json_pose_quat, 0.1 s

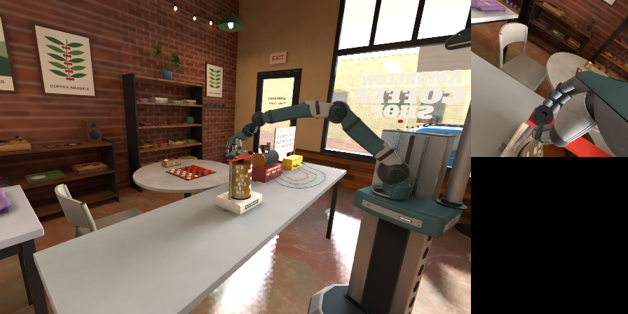R 522 -562 306, 23 8 -97, 33 -94 0, 37, tips 15 21 124, 21 73 126, 4 72 125. Base. Camera 1090 365 550, -52 -82 -22, -85 53 4
{"arm": {"position": [0.522, -0.562, 0.306], "rotation": [0.022, -0.978, -0.168, -0.120], "gripper": 0.037, "thumb": [0.015, 0.021, 0.124], "index": [0.021, 0.073, 0.126], "middle": [0.004, 0.072, 0.125]}, "base": [0.000, 0.000, 0.000]}

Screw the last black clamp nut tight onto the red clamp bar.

{"arm": {"position": [0.523, -0.562, 0.307], "rotation": [0.021, -0.977, -0.181, -0.110]}}
